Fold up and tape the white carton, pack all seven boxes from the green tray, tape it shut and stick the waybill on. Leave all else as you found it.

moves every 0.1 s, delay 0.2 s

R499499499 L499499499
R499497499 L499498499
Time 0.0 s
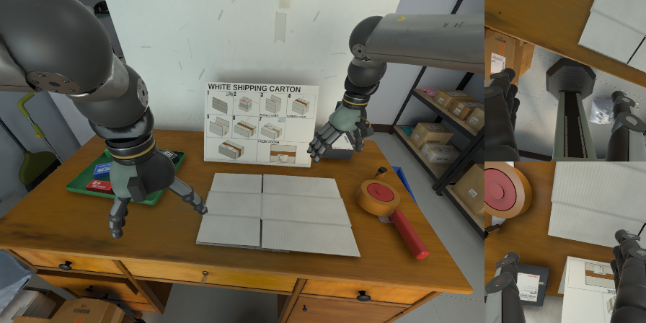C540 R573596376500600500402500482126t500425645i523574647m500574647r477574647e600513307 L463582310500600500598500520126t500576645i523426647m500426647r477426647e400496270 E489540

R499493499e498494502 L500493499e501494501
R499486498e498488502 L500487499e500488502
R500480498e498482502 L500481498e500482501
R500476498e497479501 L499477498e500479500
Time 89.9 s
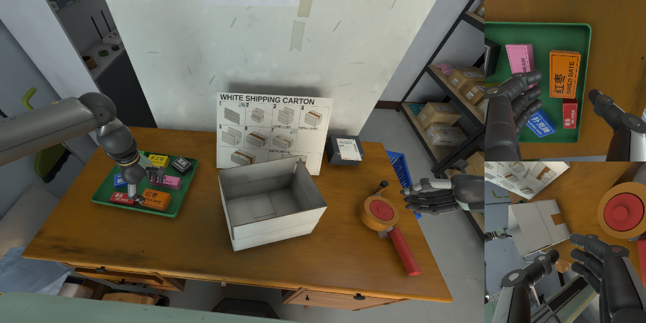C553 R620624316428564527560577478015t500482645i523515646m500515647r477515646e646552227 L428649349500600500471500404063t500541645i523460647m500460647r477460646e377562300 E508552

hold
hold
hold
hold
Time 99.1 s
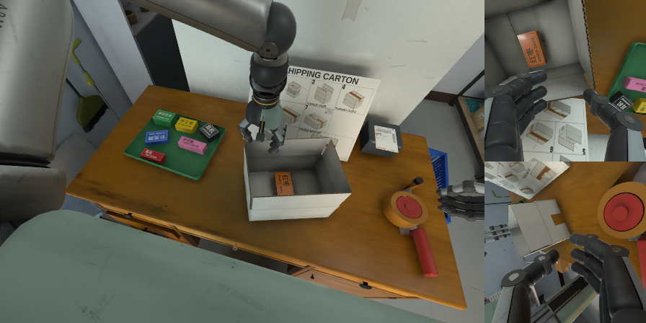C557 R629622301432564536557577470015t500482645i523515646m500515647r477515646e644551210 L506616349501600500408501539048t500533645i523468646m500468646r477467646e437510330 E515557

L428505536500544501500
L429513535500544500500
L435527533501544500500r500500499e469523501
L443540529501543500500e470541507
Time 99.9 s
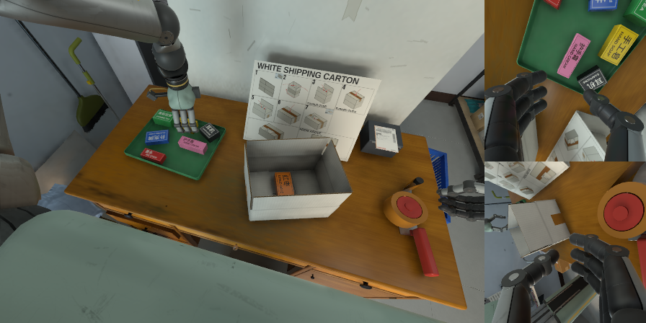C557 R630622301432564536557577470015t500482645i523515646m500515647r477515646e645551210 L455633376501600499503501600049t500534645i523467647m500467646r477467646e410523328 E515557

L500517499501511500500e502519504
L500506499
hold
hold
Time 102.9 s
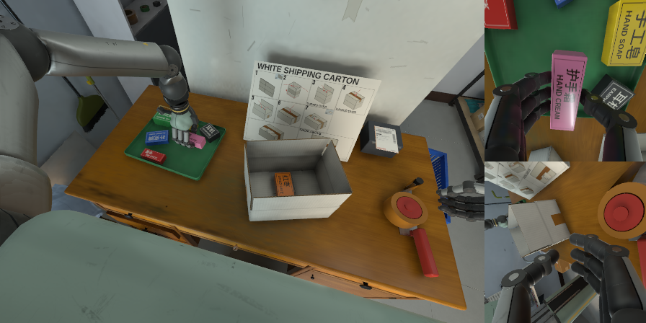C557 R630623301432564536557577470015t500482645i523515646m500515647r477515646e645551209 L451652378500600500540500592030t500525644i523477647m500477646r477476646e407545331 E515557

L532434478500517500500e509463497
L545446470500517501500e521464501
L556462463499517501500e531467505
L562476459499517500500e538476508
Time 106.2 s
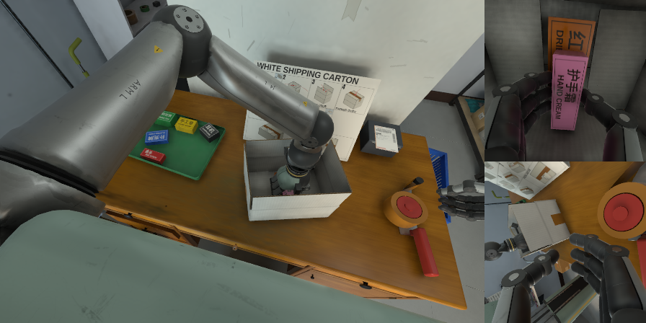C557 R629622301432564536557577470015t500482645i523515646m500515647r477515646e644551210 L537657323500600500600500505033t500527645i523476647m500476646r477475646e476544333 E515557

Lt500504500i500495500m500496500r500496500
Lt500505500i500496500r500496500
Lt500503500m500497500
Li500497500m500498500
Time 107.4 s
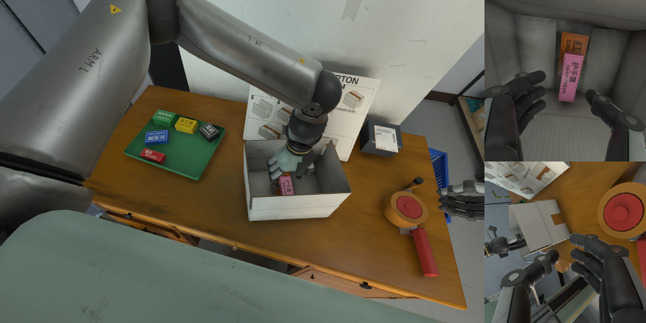C557 R629622301432564536557577470015t500482645i523515646m500515647r477515646e644551210 L531629329501600501599499515059t500539644i523462647m500462646r477462646e463526335 E515557

L448472552499488501500e452483499
L445485555500488500500e455493499
L444495555500489500500
L443499556500489501500
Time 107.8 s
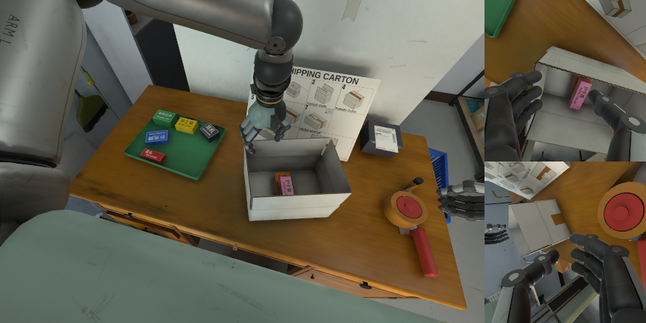C557 R629622301432564536557577470015t500482645i523515646m500515647r477515646e644551210 L513616348501600500595499530063t500541644i523460647m500460646r477460646e447519334 E515557

L443503556500488501500
L444509555500488501500
L446520552501489500500
L451534548501489500500
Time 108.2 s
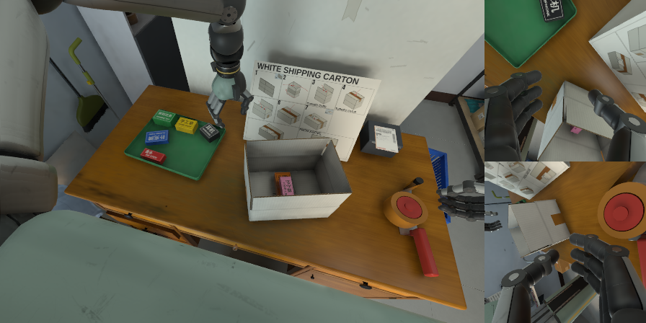C557 R630623301432564536557577470015t500482645i523515646m500515647r477515646e644551210 L486617375500600499588500548063t500541644i523460647m500460646r477460646e429522334 E515557

L459548539501489500500
L473557526501490501500
L485553514501491501500
L494541505501494500500
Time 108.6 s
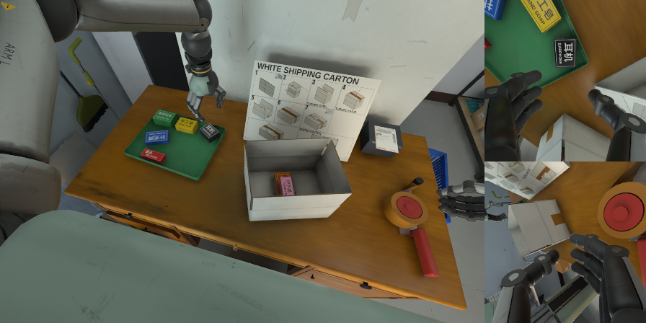C557 R630622301432564536557577470015t500482645i523515646m500515647r477515646e645551209 L469636392500600499579500561063t500541644i523460647m500460646r477460646e428535337 E515557

L499524500501496500500
L500510498
hold
L499500499
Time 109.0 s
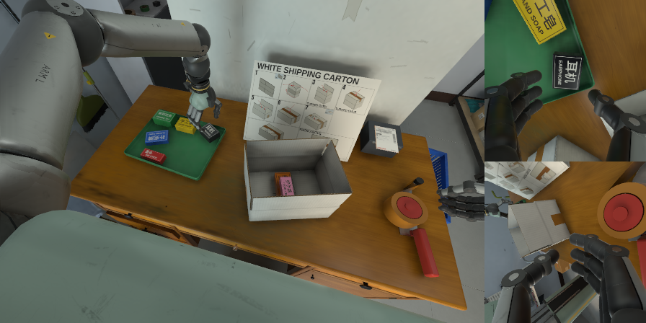C557 R630623301432564536557577470015t500482645i523515646m500515647r477515646e644551209 L467648394500600499575501566063t500541644i523460647m500460646r477460646e430542338 E515557

hold
L499505499
L500514499501501499500
L501522499
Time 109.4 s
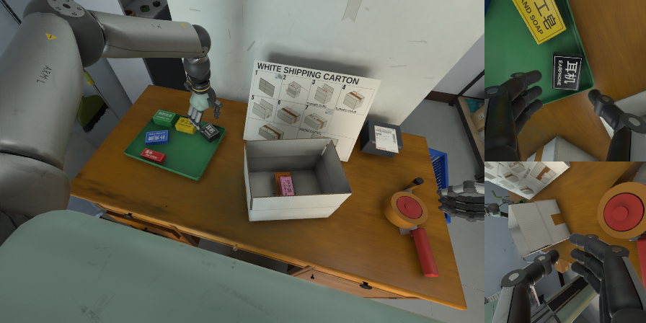C557 R630623301432564536557577470015t500482645i523515646m500515647r477515646e644551209 L467648394500600500575500566063t500541644i523460647m500460646r477460646e430542338 E515557

L500526499
L500527499
L499525499
L499517499t500496500i500504500m500503500r500503500
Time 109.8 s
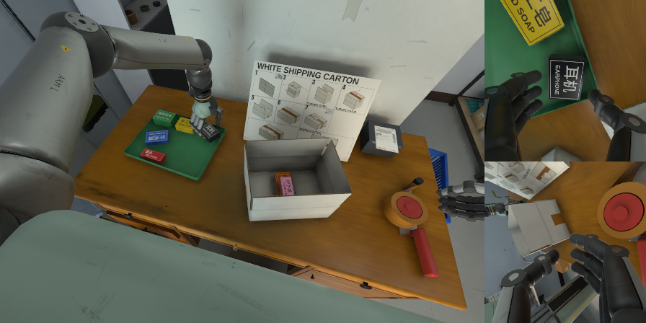C557 R630623301432564536557577470015t500482645i523515646m500515647r477515646e644551209 L468660394500600500575500566063t500541644i523460647m500460646r477460646e432550339 E515557

Lt500493500i500507500m500507500r500507500
Lt500490500i500510500m500510500r500510500
L499499499t500497500i500501500m500501500r500501500
Lt500493499i500503499m500503500r500503500
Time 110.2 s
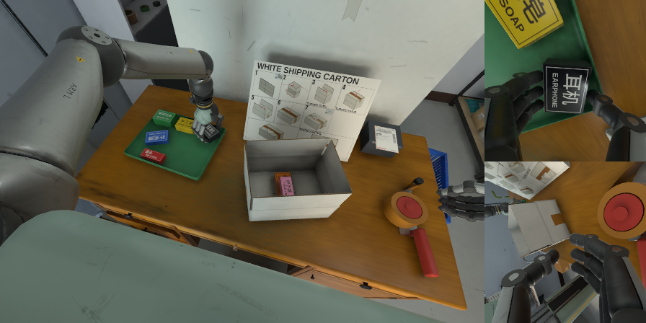C557 R630623301432564536557577470015t500482645i523515646m500515647r477515646e644551209 L468664394500600500575500566056t500538644i523464647m500464646r477464646e434553338 E515557

Lt500487498i500505499m500505499r500505500
Lt500483497i500508499m500508499r500508499
Lt500485497i500508499
L498493499t500484496i500510498m500510498r500510498
L498481499t500484496
L499464499500505500500
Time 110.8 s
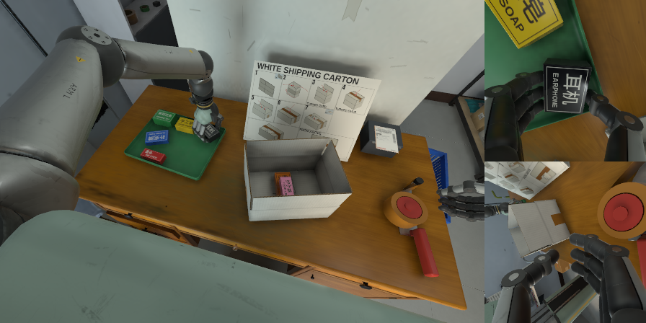C557 R630623301432564536557577470015t500482645i523515646m500515647r477515646e644551209 L467664394500600500575500566049t500534645i523466647m500466646r477466646e433552338 E515557

L500447498500513500500
L504434493500522500500
L510428486500529500500
L517430475500534500500
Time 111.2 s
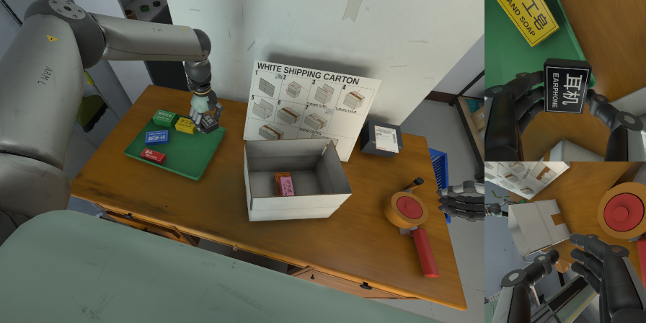C557 R630623301432564536557577470015t500482645i523515646m500515647r477515646e644551209 L468647393500600501583499555049t500534645i523467646m500467646r477467646e430543338 E515557

L527439463499535500500
L535453452499535500500
L542468444499535500500
L546483439499535500500
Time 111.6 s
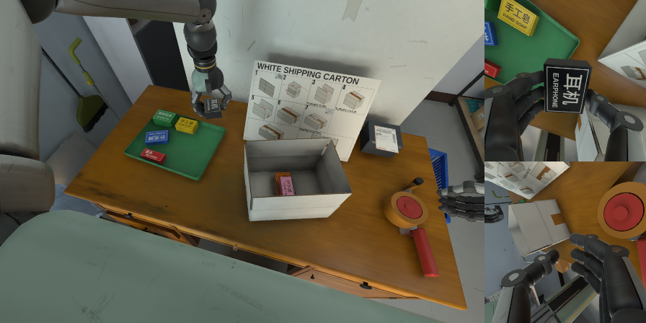C557 R630623301432564536557577470015t500482645i523515646m500515647r477515646e645551210 L478619381501600501600499509049t500534645i523467646m500467646r477467646e426523333 E515557

L548492437499534500500
L548497436499535500500
L548499436499535499500e537488499
L546507438499535499500e542494500
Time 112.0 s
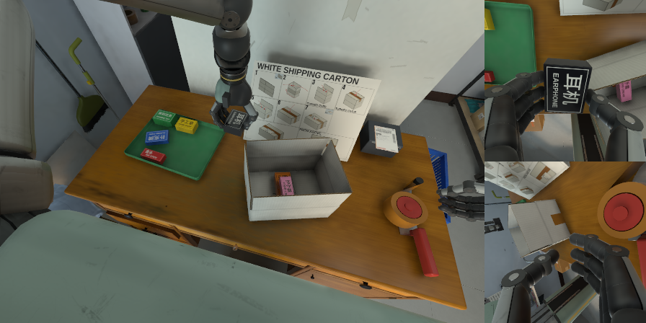C557 R630623301432564536557577470015t500482645i523515646m500515647r477515646e644551210 L498612355500600500591500458049t500534645i523467646m500467646r477467646e431514331 E515557

L541521444499534500500
L530540458499534499500
L516559478499533499500
L501564493499527499500
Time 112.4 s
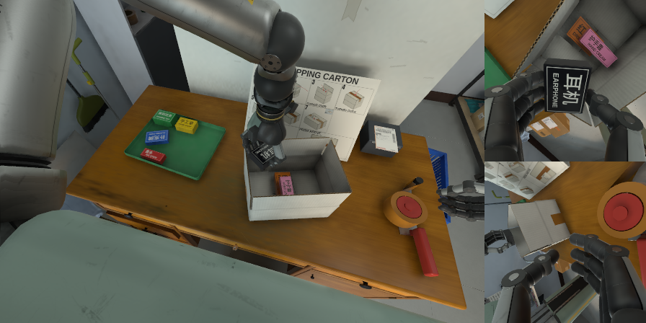C557 R629623301432564536557577470015t500482645i523515646m500515647r477515646e644551210 L517619331499600500557500418049t500534645i523467646m500467646r477467646e448512332 E515557

L492553499500518499500
L489539499500510499500
L492528499
L497522499
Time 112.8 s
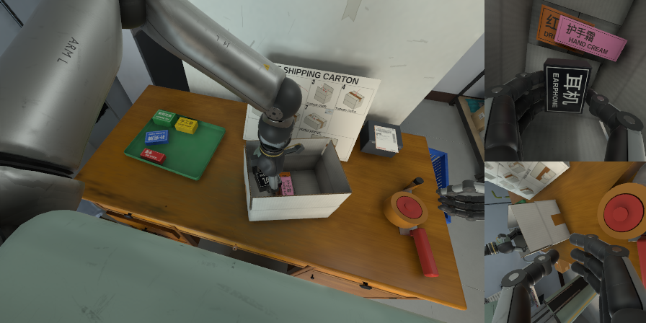C557 R629622301432564536557577470015t500482645i523515646m500515647r477515646e644551209 L517645327499600499524499403049t500534645i523467646m500467646r477467646e459528336 E515557

L499521499
L499521500e508515501
L498522500e507514501
L499521500
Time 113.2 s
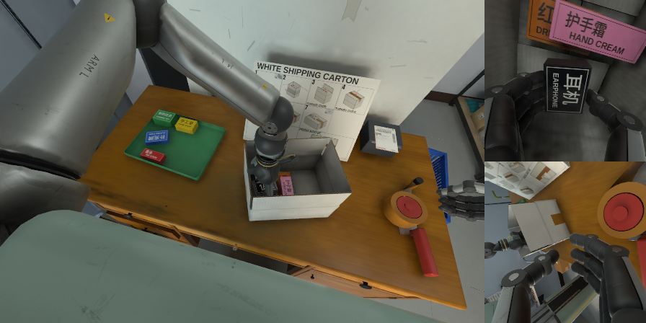C557 R629623301432564536557577470015t500482645i523515646m500515647r477515646e644551210 L517654327500600499523499403049t500534645i523467646m500467646r477467646e460533337 E515557

L498519498
L499514499
hold
hold
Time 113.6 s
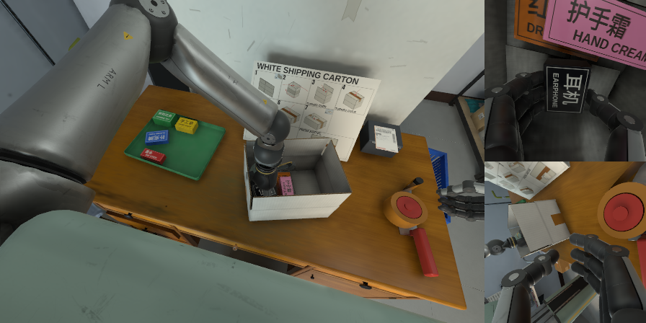C557 R629623301432564536557577470015t500482645i523515646m500515647r477515646e644551210 L517663327500600499524499403049t500534645i523467646m500467646r477467646e463541337 E515557

L499499499
hold
Lt500492499i500505500m500505500r500505500
Lt500501500i500501500m500501500r500501500
Li500499500m500499500r500499500
hold
Lt500500499i500499500m500499500r500499500
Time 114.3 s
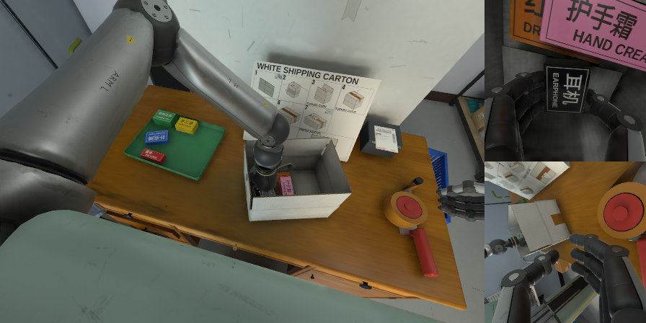C557 R629623301432564536557577470015t500482645i523515646m500515647r477515646e644551210 L517664327500600499524499403052t500536645i523466647m500466647r477466647e463541337 E515557

Li500499500m500499500r500499500
Lt500505500i500495500m500495500r500495500
Lt500506500i500495500m500495500r500494500
Lr500495500
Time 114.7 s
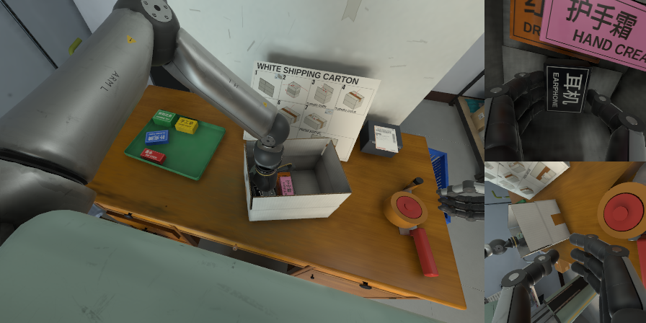C557 R629623301432564536557577470015t500482645i523515646m500515647r477515646e644551210 L517664327500600499524499403054t500537644i523465647m500465647r477465646e463541337 E515557

Lr500498500
Lt500501500
hold
L499493500
L499482500
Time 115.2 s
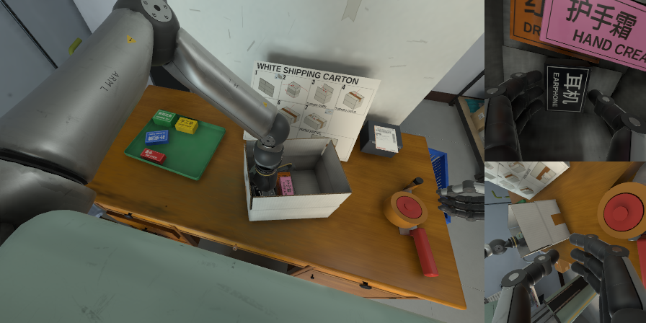C557 R629623301432564536557577470015t500482645i523515646m500515647r477515646e644551210 L517664327500600499524499403063t500542644i523460647m500460647r477460646e463541337 E515557

L499465500t500503500i500496500m500496500r500497500
L498447499
L498433500i500497500m500497500
L498425500
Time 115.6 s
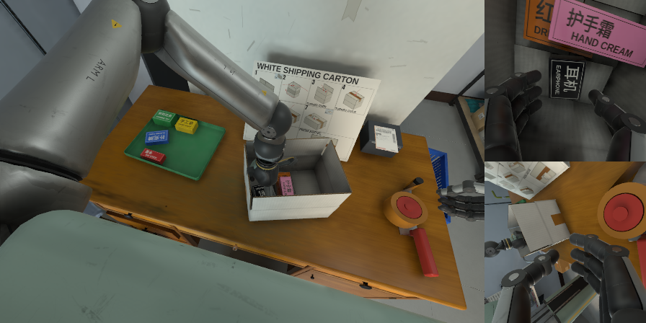C557 R629623301432564536557577470015t500482645i523515646m500515647r477515646e644551210 L517653327500600499524499403065t500542644i523459647m500459647r477459646e461535337 E515557

L489429508500495500500e473453486
L473440522499484500500
L458459536498473500500
L446481546497466499500
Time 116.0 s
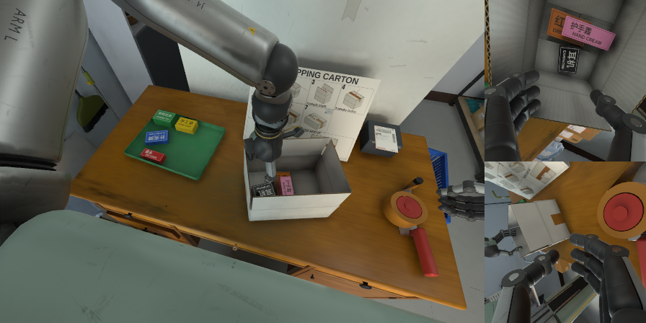C557 R629623301432564536557577470015t500482645i523515646m500515647r477515646e644551210 L514623330501600500529500404069t500544644i523457647m500457647r477457646e451514333 E515557

L439496551497462499500
L438501552498462499500
L439500551498462498500e455511491
L439499551499461498500e459515491
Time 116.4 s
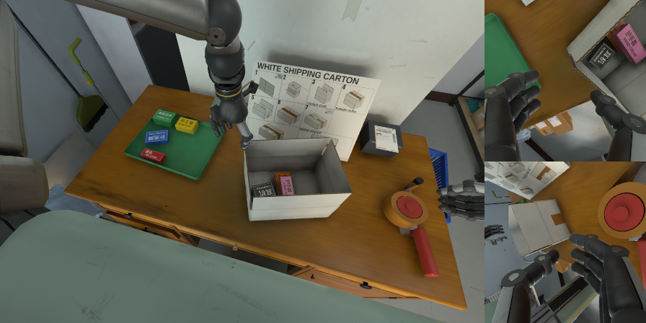C557 R630622301432564536557577470015t500482645i523515646m500515647r477515646e645551210 L488615353504600497577494437069t500544644i523457647m500457647r477457646e421514329 E515557

L438499552500461498500e464522493
L439501550500462498500
L438501551500462498500
L439500552501462498500
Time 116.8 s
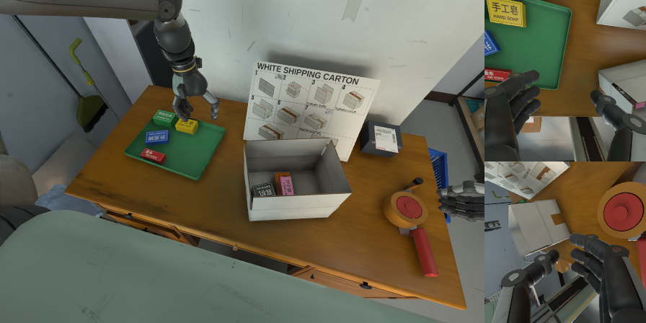C557 R630623301432564536557577470015t500482645i523515646m500515647r477515646e644551210 L465615372510600498598490483069t500544644i523457647m500457647r477457646e407520326 E515557

L440504550501461498500
L440509550502461498500
L444521548502462498500
L449535544503461499500
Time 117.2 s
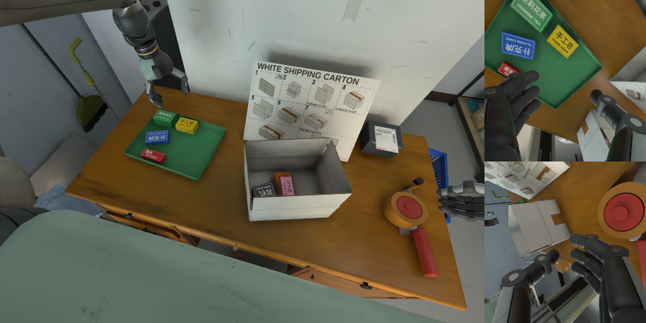C557 R630623301432564536557577470015t500482645i523515646m500515647r477515646e645551210 L435617397513599506587486546069t500544644i523457647m500457647r477457646e401529325 E515557

L459549535503462499500
L473557523503466499500
L486554513503472500500
L496541505503479500500
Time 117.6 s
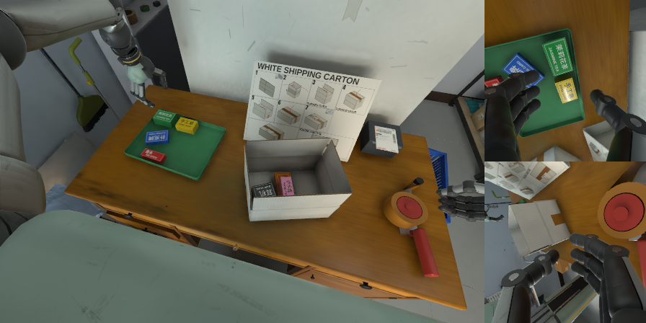C557 R630623301432564536557577470015t500482645i523515646m500515647r477515646e645551209 L417636413510598515550483585069t500544644i523457647m500457647r477457646e405543330 E515557

L501523501502488500500
L501509499
L501502499501499500500
hold
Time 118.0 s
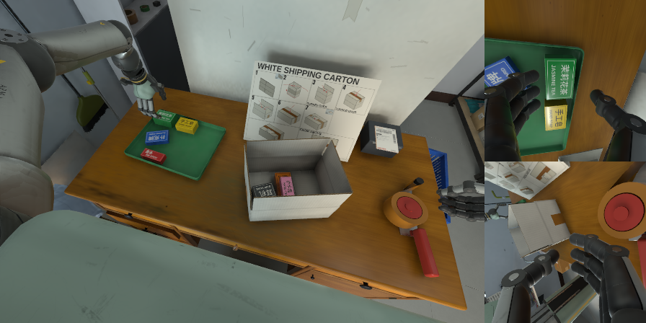C557 R630623301432564536557577470015t500482645i523515646m500515647r477515646e645551209 L415648415506598518531481593069t500544644i523457647m500457647r477457646e407551331 E515557

hold
L499509499500500500500
L497519499500499500500
L498526499
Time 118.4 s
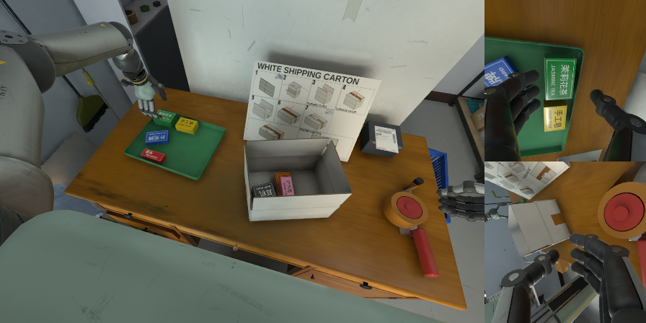C557 R630623301432564536557577470015t500482645i523515646m500515647r477515646e645551210 L415650415506598519531480593069t500544644i523457647m500457647r477457646e407552331 E515557

L499527499500499500500
L499525498
L499521498t500498500i500502500m500502500r500502500
L500512499t500494500i500505500m500505500r500505500
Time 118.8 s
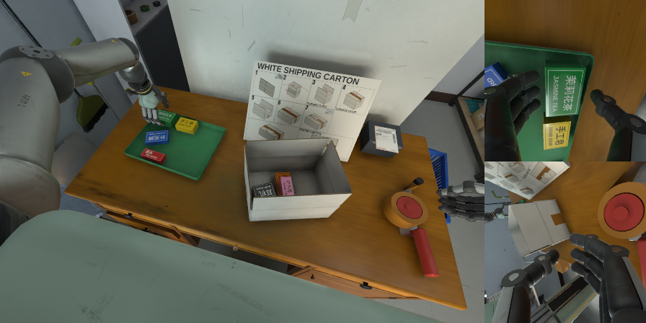C557 R630623301432564536557577470015t500482645i523515646m500515647r477515646e645551209 L415660415506598518529481594069t500544644i523457647m500457647r477457646e410557332 E515557

Lt500491500i500509500m500509500r500509500
Lt500488500i500511500m500511500r500511500
L499499498t500499500i500501500m500501500r500501500
Lt500494500i500502500m500502500r500502500
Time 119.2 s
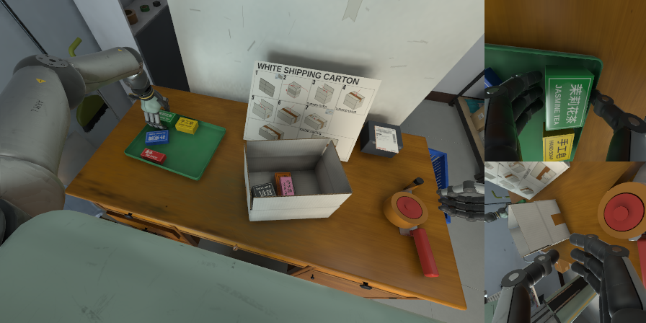C557 R630623301432564536557577470015t500482645i523515646m500515647r477515646e645551209 L415665415506598519529481594059t500540644i523463647m500463647r477463646e413562332 E515557

Lt500488498i500504499m500504499r500504499
Lt500482497i500508499m500508499r500509499
L499498499i500508499m500508499
L500487499t500484497i500510499m500510499r500510499
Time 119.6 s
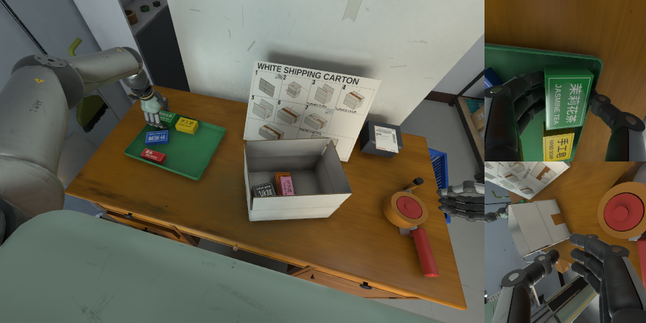C557 R630623301432564536557577470015t500482645i523515646m500515647r477515646e645551210 L415665415506598519529480594052t500536645i523465646m500465646r477465646e412562332 E515557

L500473499
L501454498500499500500r500511498
L503439496500498500500t500484496r500510498
L510429493500497500500
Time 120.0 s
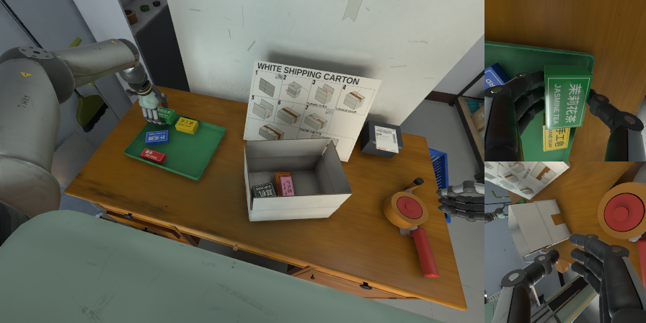C557 R630623301432564536557577470015t500482645i523515646m500515647r477515646e645551209 L415657414505598519529481594051t500534645i523466647m500466647r477466647e410558331 E515557

L519426487500497500500
L533434478500497500500
L546444471499496500500
L556460464499496500500e499476495
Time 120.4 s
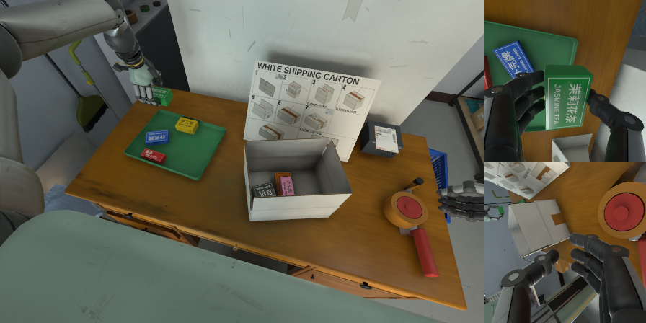C557 R630623301432564536557577470015t500482645i523515646m500515647r477515646e645551209 L421628411505598520525480595050t500534645i523466647m500466647r477466647e401542327 E515557

L563475460499496500500e507475499
L567488456499496500500e514480504
L569495456499496499500e522484509
L569499456499496499500e529484512
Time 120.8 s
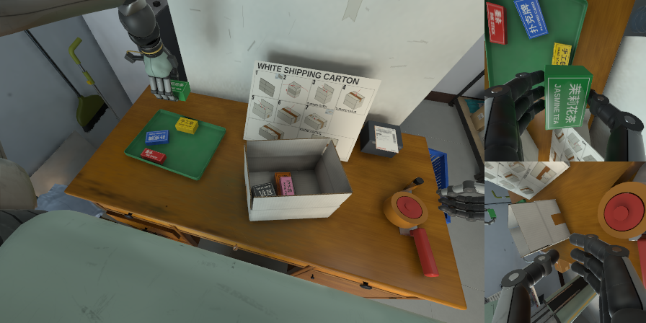C557 R630622301432564536557577470015t500482645i523515646m500515647r477515646e645551210 L446613395503598520519480596050t500534645i523466647m500466647r477466647e398531324 E515557

L568500456500496500500e536486514
L568500456500496500500e544483514
L567500456499496499500e550483513
L566499457499497499500e554488512
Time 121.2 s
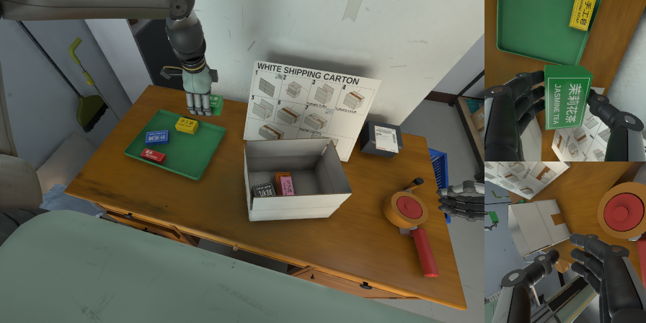C557 R630622301432564536557577470015t500482645i523515646m500515647r477515646e645551210 L479612374502598520513480597050t500534645i523466647m500466647r477466647e415522330 E515557

L567499456499497499500e561486508
L567499456499496499500e566487504
L566499457500496500500e568494501
L566503456500496500500e571495494
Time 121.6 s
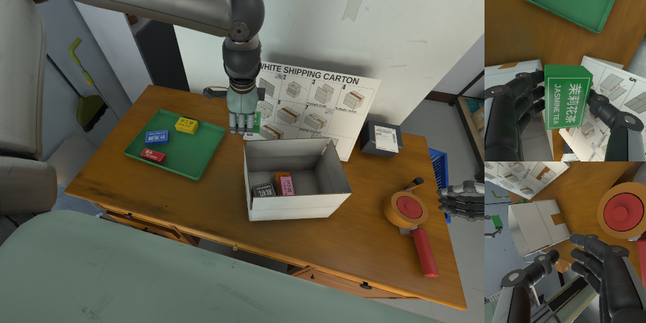C557 R630623301432564536557577470015t500482645i523515646m500515647r477515646e644551210 L509612356501598520507480598050t500534645i523466647m500466647r477466647e440515333 E515557

L564508458500496499500e572496487
L562518460500496499500e570508486
L557530462499496499500e567523486
L546546469499497499500
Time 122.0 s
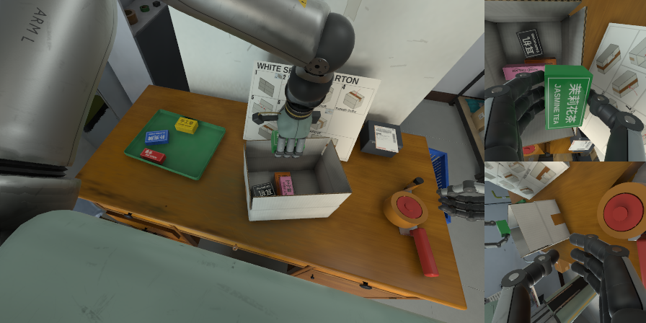C557 R629622301432564536557577470015t500482645i523515646m500515647r477515646e644551210 L537617339499598520501480598050t500534645i523466647m500466647r477466647e470515329 E515557

L533557479500497499500
L520555488500497499500e532548495
L512544495e521540496
L505533499e512527497
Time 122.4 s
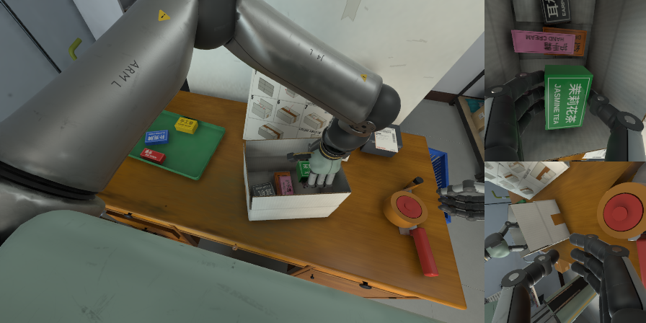C557 R629622301432564536557577470015t500482645i523515646m500515647r477515646e644551210 L553639329498598519496481598050t500534645i523466647m500466647r477466647e490532325 E515557

L502524500e508518497
L500521500
L499521500e504521499
Re501501504 L498521499e500527501
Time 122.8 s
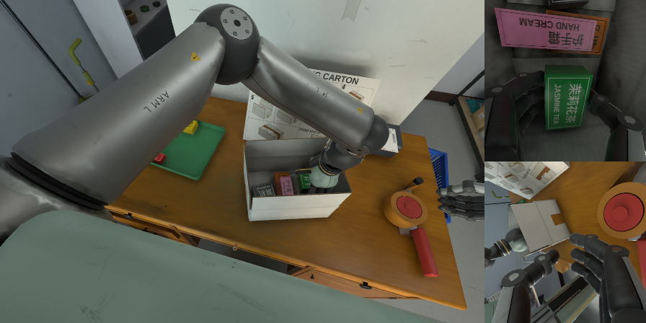C557 R629622301432564536557577470015t500482645i523515646m500515647r477515646e644551210 L556651329499598519496481598050t500534645i523466647m500466647r477466647e494541323 E515557

L498520500e500527501
L498520500e500527500
L499517500e502521498
L499511498
